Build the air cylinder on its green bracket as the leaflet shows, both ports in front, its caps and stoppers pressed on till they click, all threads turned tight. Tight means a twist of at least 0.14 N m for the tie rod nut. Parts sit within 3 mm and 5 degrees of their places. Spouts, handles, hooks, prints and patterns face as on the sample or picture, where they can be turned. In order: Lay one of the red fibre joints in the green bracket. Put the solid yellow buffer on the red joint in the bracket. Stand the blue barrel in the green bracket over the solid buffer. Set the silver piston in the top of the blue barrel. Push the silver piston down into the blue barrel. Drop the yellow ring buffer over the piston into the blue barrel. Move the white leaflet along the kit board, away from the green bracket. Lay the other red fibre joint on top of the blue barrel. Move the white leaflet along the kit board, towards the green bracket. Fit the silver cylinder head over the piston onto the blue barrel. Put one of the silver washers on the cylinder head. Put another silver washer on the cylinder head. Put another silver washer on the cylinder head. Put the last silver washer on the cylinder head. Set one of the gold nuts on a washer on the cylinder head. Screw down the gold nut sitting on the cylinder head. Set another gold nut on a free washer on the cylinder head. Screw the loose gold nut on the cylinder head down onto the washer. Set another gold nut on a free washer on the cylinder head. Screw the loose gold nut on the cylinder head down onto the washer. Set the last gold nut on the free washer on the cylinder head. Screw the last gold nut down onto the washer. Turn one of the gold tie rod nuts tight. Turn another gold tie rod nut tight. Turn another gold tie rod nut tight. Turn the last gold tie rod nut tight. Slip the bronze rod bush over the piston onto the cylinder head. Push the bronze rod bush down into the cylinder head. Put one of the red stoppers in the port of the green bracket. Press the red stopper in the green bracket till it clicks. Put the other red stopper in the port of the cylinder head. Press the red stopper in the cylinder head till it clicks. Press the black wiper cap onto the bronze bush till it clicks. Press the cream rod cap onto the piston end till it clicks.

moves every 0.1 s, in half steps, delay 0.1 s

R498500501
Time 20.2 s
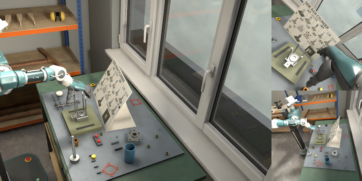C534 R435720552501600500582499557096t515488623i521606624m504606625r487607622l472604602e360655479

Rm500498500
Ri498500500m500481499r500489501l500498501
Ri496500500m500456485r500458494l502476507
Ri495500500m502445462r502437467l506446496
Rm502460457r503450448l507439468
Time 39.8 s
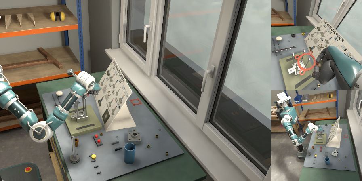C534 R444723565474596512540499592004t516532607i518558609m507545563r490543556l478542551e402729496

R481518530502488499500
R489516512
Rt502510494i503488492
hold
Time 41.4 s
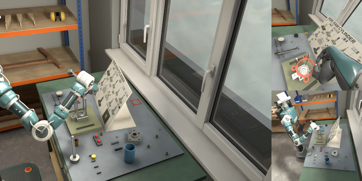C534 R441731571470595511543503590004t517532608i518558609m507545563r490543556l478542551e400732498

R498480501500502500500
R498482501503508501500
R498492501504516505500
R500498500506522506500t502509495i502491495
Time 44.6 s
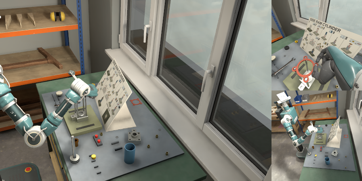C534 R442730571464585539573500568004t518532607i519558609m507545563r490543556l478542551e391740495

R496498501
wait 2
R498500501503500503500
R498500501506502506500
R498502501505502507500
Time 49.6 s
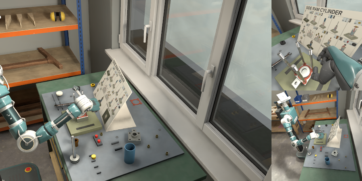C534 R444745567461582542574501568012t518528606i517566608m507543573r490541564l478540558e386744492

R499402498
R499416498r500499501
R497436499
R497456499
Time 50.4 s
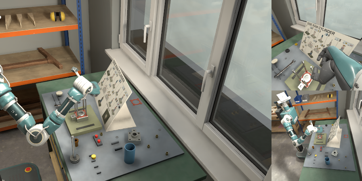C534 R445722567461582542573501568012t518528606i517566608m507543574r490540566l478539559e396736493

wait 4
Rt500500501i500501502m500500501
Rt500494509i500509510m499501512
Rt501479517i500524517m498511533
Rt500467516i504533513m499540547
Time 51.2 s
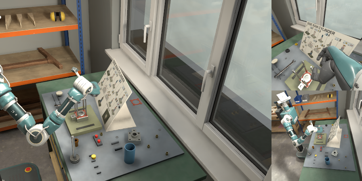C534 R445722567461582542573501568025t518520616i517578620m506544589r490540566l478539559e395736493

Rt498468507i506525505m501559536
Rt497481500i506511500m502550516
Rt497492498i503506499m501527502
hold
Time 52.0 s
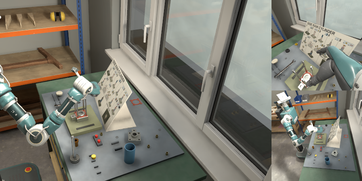C534 R445722567461582542573501568096t516492624i522604625m505612624r490540566l478539559e395736493

Rt502515502i500492502m500508497
Rt502512501i499492502m500508497
Ri499493501m500508497
Rt502509499i500496501m500508497
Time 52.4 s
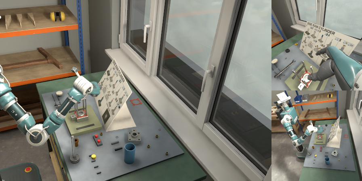C534 R445722567461582542573501568084t518508626i521592628m504622621r490540566l478539559e395736493

Rt501509499m500508497
Rt501508499i500499500m500508496
Ri500501500m500508496
Rm500508495
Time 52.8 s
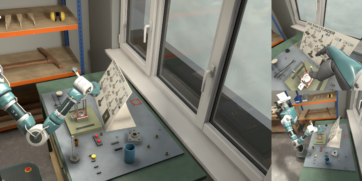C534 R445722567461582542573501568079t519517625i522591628m504632616r490540566l478539559e395736493

Ri500501499m500508495
Ri500503500m500506496
R499506492i500500499m500505497
R503516478500502500500i500495501m500504498e486508490
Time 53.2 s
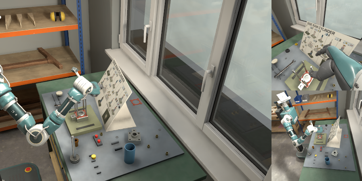C534 R445723566461582542573501568084t520518625i522594627m504641611r490540566l478539559e395736493

R508530457500504500500i500493501m500504498e476512479
R513542440501506502500i500494501m500504498
R516552424501508504500i500499500m500504498
R518558418501508504500i500499499m500504497
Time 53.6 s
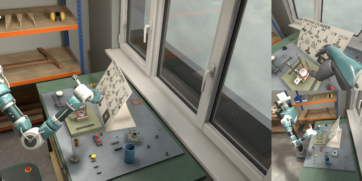C534 R448731554461581544576501565084t519518625i522586628m504646608r490540566l478539559e388739487

R519562415499508504500m500504497
R521564414499508503500i500498500m500504497
R520564412501510504500i500495500m500503497
R518562413501510504500m500503497
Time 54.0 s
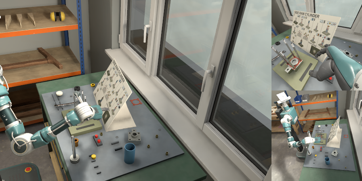C534 R453744536462579547580503560085t519518625i522584628m504651604r490540566l478539559e380740479

R518562413499508504500i500497500
R521562414499508503500i500498499
R521562414499508503500
R519562415501508504500i500498499
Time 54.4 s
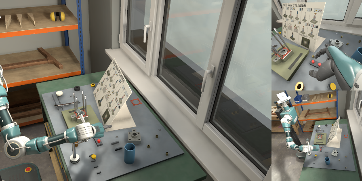C534 R457757518463578550584505555084t519518625i522580627m504653602r490540566l478539559e376740475

R518560418501508504500i499497499
R516556424501508502500i499496499
R512546443498506501500
R506538464498504501500
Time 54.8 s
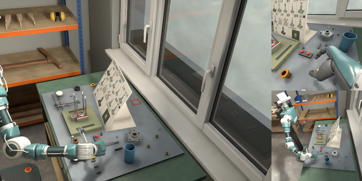C534 R461769502464577553586506550082t519518625i521576626m504653602r490540566l478539559e377738474

R502524482
R500510494500502500500
hold
hold
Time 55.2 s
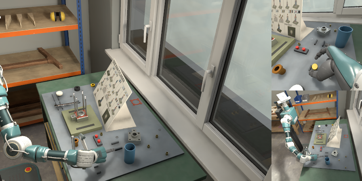C534 R462772499464577554587506549082t520518625i521575626m504653602r490540566l478539559e378738474

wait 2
R497512503
R499524503
R498528501501500502500
R498524501
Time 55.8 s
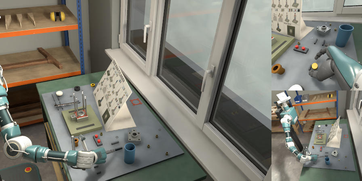C534 R462776500464576554587506549082t520518625i521575626m504653602r490540566l478539559e378738475

R496514501
hold
hold
hold
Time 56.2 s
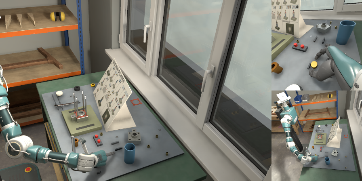C534 R462779500464576554587507549082t520518625i521575626m504653602r490540566l478539559e379739476

hold
hold
hold
R498496501
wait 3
Rt501512501i501495501
hold
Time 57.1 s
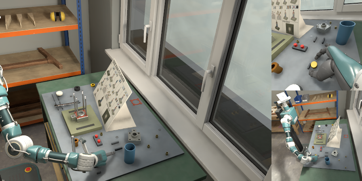C534 R462778499464576554587507549081t520518625i521575626m504653602r490540566l478539559e379738475

Rt501514500i501495501
Rt501510499i500495501
Ri500494500
Rt500504499i500492499
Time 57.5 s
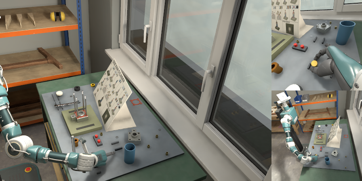C534 R462778499464576554587507549063t521533625i522569627m504653602r490540566l478539559e379738475

Rt500506498i500490498
Rt499506498i500490498
Rt498506498i499490498
Rt498507498
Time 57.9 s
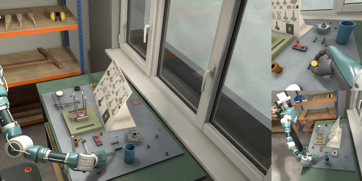C534 R462778499464576554587507549063t520532625i522566627m504653602r490540566l478539559e379738475

Rt499508498
hold
R498496501
R498484501
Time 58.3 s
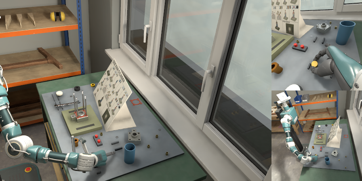C534 R462778499464576554587507549063t518532625i522566627m504653602r490540566l478539559e379738475

R496470501
R496460499
R496456501
R494446508500496500500
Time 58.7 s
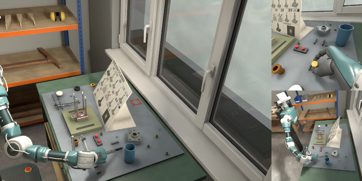C534 R462772499464576554587507549063t518532625i522566627m504653602r490540566l478539559e378737474

R491436518500492500500
R488422534500486500500
R483412548500480500500
R477408557500478500500
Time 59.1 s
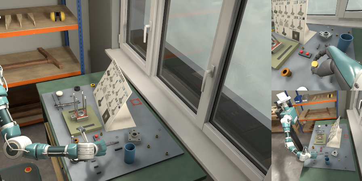C534 R460758504460576551583507555063t518532625i522566627m504653602r490540566l478539559e381734472

R476408559500478500500
R473418569501476502500
R470426578500476500500e532482512
R466438586500476500500e529482509
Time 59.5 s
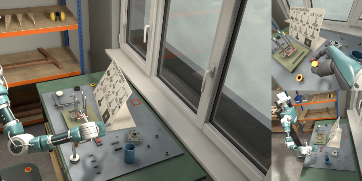C534 R455741517452576543573508568063t518532625i522566627m504653602r490540566l478539559e386731474

R464446591500476500500e527488518
R462458596503478501500e529494528
R461464601503478501500e529488524
R461468601500478500500e533488527
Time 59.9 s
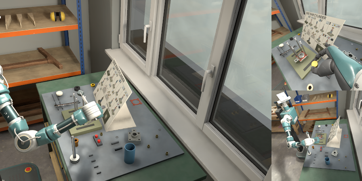C534 R448731536445576534560508580063t518532625i522566627m504653602r490540566l478539559e392729478

R461466601500478500500
R459466601502478499500
R460468599502478499500
R462474592502480499500
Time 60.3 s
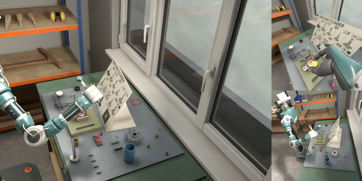C534 R440724557440576525546508588063t518532625i522566627m504653602r490540566l478539559e400728489

R467482581500482500500e529484541
R476498557500486500500e518486521
R486514532500490500500
R492516513
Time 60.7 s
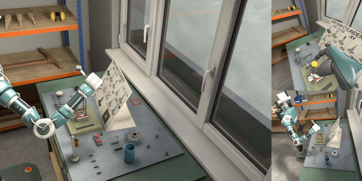C534 R435722572437576517535508593063t518532625i522566627m504653602r490540566l478539559e404726496

R496506506
hold
hold
R496520499501502502500
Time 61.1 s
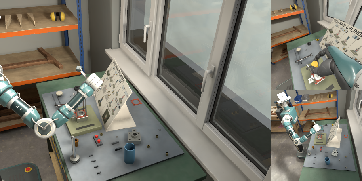C534 R435723573437576516534508594063t518532625i522566627m504653602r490540566l478539559e404726496

R495542498502502506500
R495564498
R497574499
R496582501
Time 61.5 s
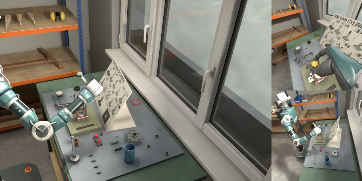C534 R434735572435574518534508594063t518532625i522566627m504653602r490540566l478539559e400731494

R496584501
R496582501
R498578501
R498564501
